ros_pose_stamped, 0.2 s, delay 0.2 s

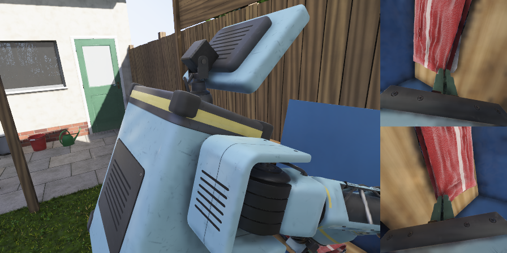R 481 -125 86, 55 -7 -83, 83 -10 55, 2. L 510 127 87, 54 -6 -84, -83 10 -54, 4. Base. Camera -182 -483 776, 45 85 -28, 87 -48 -6
right_pose: {position: {x: 0.4805, y: -0.1252, z: 0.0859}, orientation: {x: 0.718, y: 0.634, z: 0.189, w: 0.217}}
right_gripper: {position: 0.0023}
left_pose: {position: {x: 0.5098, y: 0.1270, z: 0.0867}, orientation: {x: -0.635, y: 0.718, z: -0.212, w: 0.189}}
left_gripper: {position: 0.0038}
base: {forward: 0.0000, left: 0.0000, turn_left: 0.000}

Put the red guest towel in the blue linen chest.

right_pose: {position: {x: 0.4798, y: -0.1245, z: 0.0858}, orientation: {x: 0.721, y: 0.631, z: 0.188, w: 0.218}}
right_gripper: {position: 0.0173}
left_pose: {position: {x: 0.5095, y: 0.1267, z: 0.0867}, orientation: {x: -0.639, y: 0.716, z: -0.211, w: 0.188}}
left_gripper: {position: 0.0188}
base: {forward: -0.0001, left: 0.0001, turn_left: 0.000}
